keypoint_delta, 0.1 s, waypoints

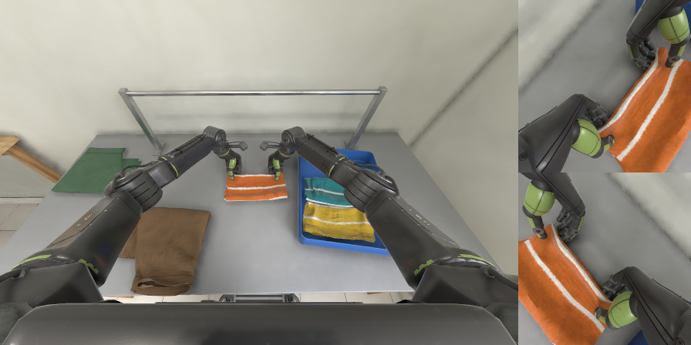R 68 624 463, 0 89 -46, -34 43 84, 23, tips 15 28 124, 21 66 125, 4 66 125, -13 65 122, -28 67 109. L -107 624 467, -1 89 -45, -34 -43 -84, 23, tips 15 -28 124, 21 -66 125, 4 -66 125, -13 -66 122, -28 -65 109. Base. Head 0 52. Camera 652, 0 79 61, 100 0 0

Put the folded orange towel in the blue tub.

R500499502502498495497504509t500495500i500504500m500502500r500505500l500505500 L500499503499498493504504506t500503500i500497500m500496500r500495500l500492500 B500500500
